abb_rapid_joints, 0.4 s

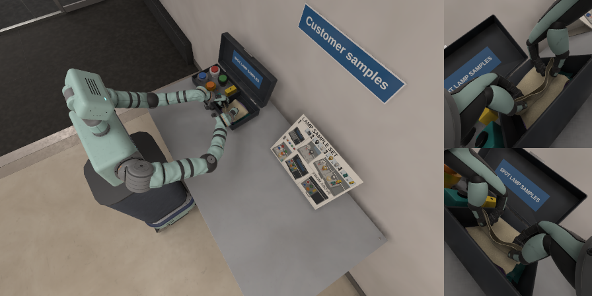R joints 63 26 -63 62 40 -38 66, 663 -38 68, 23 23 -94, 94 21 28, 6, tips 13 30 104, 18 48 105, 4 49 105. L joints 49 11 -25 60 35 -48 33, 665 45 64, 23 -25 -94, -93 22 -29, 1, tips 13 -33 104, 17 -46 105, 4 -47 105. Torso joints 295. Base. Camera 173 -648 1207, 24 37 -90, 82 -57 -2
T_ROB_R: MoveAbsJ [63.1,25.8,-63.1,61.9,39.6,-38.3,66.4], vmax, fine, tool0;
T_ROB_R: g_MoveTo 6.2;
T_ROB_R: Set_thumb [12.6,29.9,104.4];
T_ROB_R: Set_index [18.1,48.4,105.1];
T_ROB_R: Set_middle [3.5,48.8,105.0];
T_ROB_L: MoveAbsJ [49.1,11.5,-25.2,60.4,35.4,-47.7,32.9], vmax, fine, tool0;
T_ROB_L: g_MoveTo 1.4;
T_ROB_L: Set_thumb [12.9,-32.7,104.0];
T_ROB_L: Set_index [17.4,-46.5,104.7];
T_ROB_L: Set_middle [3.5,-47.0,105.0];
Set_torso [294.9];
Set_base [0.0,0.0,0.0];

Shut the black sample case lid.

T_ROB_R: MoveAbsJ [64.3,26.2,-63.9,61.7,44.5,-39.5,64.7], vmax, fine, tool0;
T_ROB_R: g_MoveTo 18.5;
T_ROB_R: Set_thumb [12.6,22.1,104.5];
T_ROB_R: Set_index [18.0,56.4,105.1];
T_ROB_R: Set_middle [3.5,56.2,105.0];
T_ROB_L: MoveAbsJ [49.8,11.5,-24.9,60.1,37.4,-50.4,33.3], vmax, fine, tool0;
T_ROB_L: g_MoveTo 19.3;
T_ROB_L: Set_thumb [12.9,-21.9,104.6];
T_ROB_L: Set_index [17.4,-57.4,105.2];
T_ROB_L: Set_middle [3.5,-57.0,105.0];
Set_base [0.1,0.1,0.0];
